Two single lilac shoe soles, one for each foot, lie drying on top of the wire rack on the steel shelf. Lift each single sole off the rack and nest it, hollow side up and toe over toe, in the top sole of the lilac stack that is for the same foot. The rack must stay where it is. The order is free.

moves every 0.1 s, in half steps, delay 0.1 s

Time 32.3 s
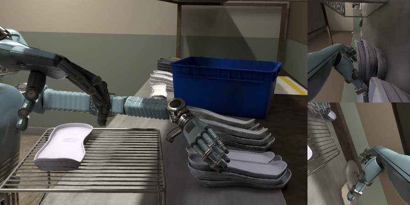C514 R463548401511588454599496517108t516523627i524655627m506655627r489657622l472656603e367552434 L552611510576563483509516598108t516475627i525348627m506347628r489347622l472347606e456587583

L498474500
L496458501
L491446498
L474436494
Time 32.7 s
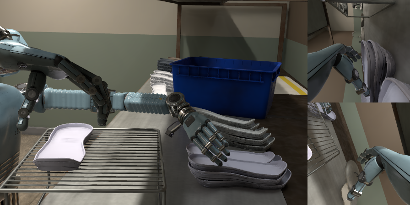C514 R463548401511588454599496517108t516523627i524655627m506655627r489657622l472656603e367552434 L551603509576563483509515598108t516474627i525348627m506347628r489347622l473347606e456583585

L452428487500502500500
L432430484500510500500
L421434480500518500500
L417440479500526498500
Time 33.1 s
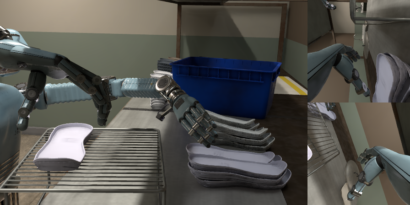C514 R463547401511588454599496517108t516523627i524655627m506655627r489657622l472656603e367552434 L540590506575563480513515598108t516474627i525348627m506347628r489347622l473347606e456575596

L415444480501532498500
L420452483501536498500
L428458483501538498500
L435466485501538498500
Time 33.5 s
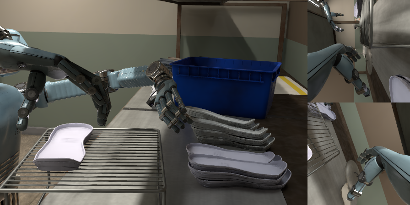C514 R462548401511588454599496517108t516523627i524655627m506655627r489657622l472656603e367552434 L522578501570562464536513592108t516474627i525348627m506347628r489347622l473347606e455570602

L436472485500538498500
L439476486500538498500
L441480488500538498500
L441482488499538496500
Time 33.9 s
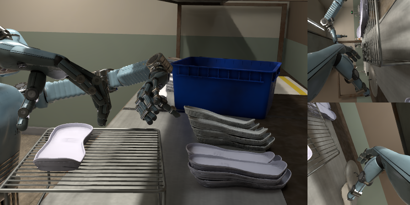C514 R463548401511588454599496517108t516523627i524655627m506655627r489657622l472656603e367552434 L507572497558561446561512579108t516474627i525348627m506347628r489347622l473347606e455569598

L439486488499538496500
L439488488500538498500
L439490488500538498500
L437490487499538496500
